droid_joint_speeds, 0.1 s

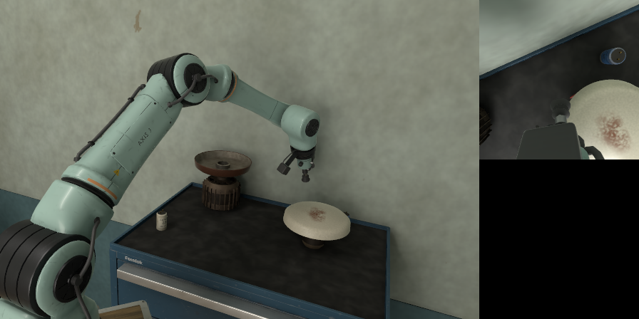R joints 49 49 -23 67 24 45 -21, 563 -743 145, 18 -34 -92, -82 -57 5, 40. Camera -298 -99 567, 85 -42 -34, -41 -91 8

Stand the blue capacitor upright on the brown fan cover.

[0.38, 0.31, 0.11, -0.38, -0.13, 0.00, -0.16, 0.00]
